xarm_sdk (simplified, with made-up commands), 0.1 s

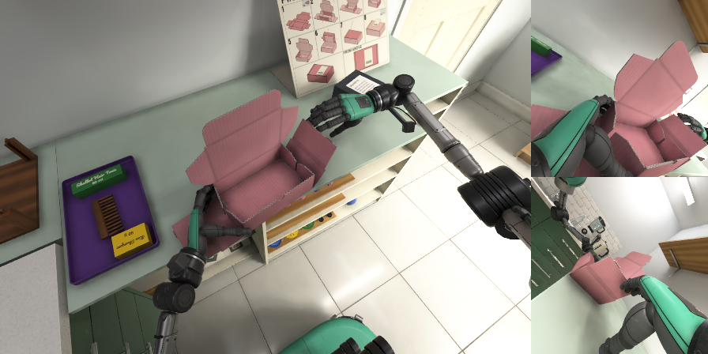R 618 -255 965, 29 64 -71, -10 76 65, 96, tips 15 -12 123, 21 106 124, 4 106 125, -13 107 121, -29 105 102. L 553 59 939, 14 -97 -21, -99 -13 -7, 96, tips 15 28 114, 22 -123 113, 5 -121 117, -12 -119 114, -26 -112 96. Base. Camera 271 109 1464, 50 -25 -83, -49 -87 -3
right.set_servo_cartesian([618.0, -254.6, 964.9, 137.6, 16.7, 172.8])
right.set_gripper_position(850)
right.move_thumb(15.1, -11.9, 122.8)
right.move_index(20.8, 105.9, 123.9)
right.move_middle(4.2, 106.2, 125.2)
right.move_ring(-12.9, 107.2, 121.1)
right.move_little(-28.6, 104.8, 102.0)
left.set_servo_cartesian([553.4, 58.5, 939.1, -161.3, -77.0, -100.8])
left.set_gripper_position(850)
left.move_thumb(15.4, 28.2, 113.7)
left.move_index(21.5, -122.6, 113.3)
left.move_middle(4.8, -120.8, 116.6)
left.move_ring(-11.8, -119.4, 114.4)
left.move_little(-26.5, -112.5, 96.0)
base.move(0.0, 0.0, 0.0)

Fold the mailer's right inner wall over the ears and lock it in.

right.set_servo_cartesian([617.4, -236.8, 973.4, 138.1, 16.8, 173.0])
right.move_thumb(15.4, -11.7, 123.1)
right.move_index(20.7, 105.7, 123.8)
right.move_middle(4.2, 106.7, 125.1)
right.move_ring(-12.8, 106.6, 121.5)
right.move_little(-28.6, 104.9, 102.3)
left.set_servo_cartesian([555.0, 57.8, 932.9, -165.6, -77.2, -97.2])
left.move_thumb(14.6, 27.6, 114.0)
left.move_index(21.3, -121.6, 113.8)
left.move_middle(4.8, -119.2, 117.4)
left.move_ring(-12.1, -117.6, 115.3)
left.move_little(-28.2, -112.3, 96.3)
base.move(0.1, 0.0, 0.0)
